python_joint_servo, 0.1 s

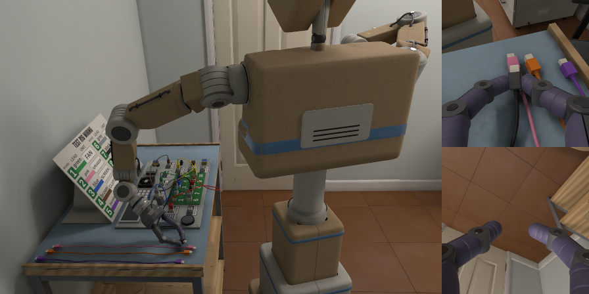R joints 111 43 -112 136 -72 -5 76, 322 -253 231, 17 4 -98, -26 97 0, 26, tips 0 -21 146, 0 21 147. L joints 46 66 -120 69 -53 50 52, 16 424 26, -52 -65 -56, -82 56 11, 6, tips 0 12 146, 0 -11 146. Torso joints 659. Base. Camera -842 430 772, 88 -16 -45, -20 -98 -5
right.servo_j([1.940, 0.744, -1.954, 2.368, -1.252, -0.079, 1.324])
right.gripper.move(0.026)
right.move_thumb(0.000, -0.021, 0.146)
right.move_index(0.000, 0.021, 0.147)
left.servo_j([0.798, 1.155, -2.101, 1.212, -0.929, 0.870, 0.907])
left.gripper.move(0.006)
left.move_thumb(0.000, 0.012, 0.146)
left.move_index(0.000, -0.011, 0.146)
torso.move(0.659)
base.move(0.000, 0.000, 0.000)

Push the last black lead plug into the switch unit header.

right.servo_j([1.940, 0.745, -1.954, 2.369, -1.252, -0.079, 1.324])
right.move_thumb(0.000, -0.022, 0.146)
right.move_index(0.000, 0.022, 0.147)
left.servo_j([0.942, 1.326, -2.061, 1.463, -1.051, 0.693, 0.926])
left.gripper.move(0.000)
left.move_thumb(0.000, -0.003, 0.139)
left.move_index(0.000, 0.011, 0.135)
